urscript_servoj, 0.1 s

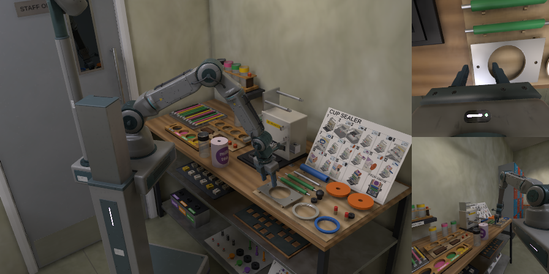R joints 73 57 -5 96 34 23 -72, 216 -547 807, 17 -11 -98, -57 -82 0, 55. Torso joints 588. Base. Camera -1213 -848 1785, 82 34 -46, 35 -94 -7
servoj([1.2786, 0.9873, -0.0945, 1.6680, 0.5856, 0.3977, -1.2557])
rq_move(128)
set_torso([0.588])
set_base([0.000, 0.000, 0.0000])

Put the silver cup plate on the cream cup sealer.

servoj([1.2928, 1.0207, -0.0778, 1.6568, 0.5892, 0.3730, -1.2683])
set_base([0.000, 0.000, 0.0002])
